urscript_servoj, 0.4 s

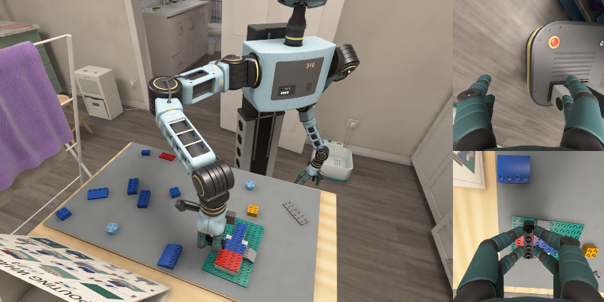R joints 95 69 -104 83 -87 82 46, 491 -446 925, -1 -1 -100, -83 55 0, 9, tips 18 -12 130, 19 13 131, -19 13 131, -19 -13 131. L joints -35 -7 24 70 -154 42 -134, 59 268 469, 0 -17 -98, 0 -98 17, 112, tips 19 66 131, 19 -66 131, -19 -66 131, -19 66 131. Torso joints 699. Base. Camera 828 -550 1499, -73 29 -62, 35 94 3
servoj([1.6566, 1.2106, -1.8092, 1.4421, -1.5257, 1.4244, 0.8103]) # right
rq_move(233) # right
set_thumb([0.018, -0.012, 0.130]) # right
set_index([0.019, 0.013, 0.131]) # right
set_middle([-0.019, 0.013, 0.131]) # right
set_ring([-0.019, -0.013, 0.131]) # right
servoj([-0.6097, -0.1233, 0.4133, 1.2174, -2.6883, 0.7378, -2.3401]) # left
rq_move(0) # left
set_thumb([0.019, 0.066, 0.131]) # left
set_index([0.019, -0.066, 0.131]) # left
set_middle([-0.019, -0.066, 0.131]) # left
set_ring([-0.019, 0.066, 0.131]) # left
set_torso([0.699])
set_base([0.000, 0.000, 0.0000])

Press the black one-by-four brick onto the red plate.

servoj([1.5928, 1.0886, -1.8119, 1.4075, -1.5212, 1.3542, 1.0314]) # right
rq_move(255) # right
set_thumb([0.018, 0.004, 0.123]) # right
set_index([0.019, -0.011, 0.118]) # right
set_middle([-0.019, -0.011, 0.117]) # right
set_ring([-0.019, 0.011, 0.118]) # right
servoj([-0.6091, -0.1232, 0.4131, 1.2147, -2.6871, 0.7353, -2.3413]) # left
set_base([0.000, 0.000, 0.0001])
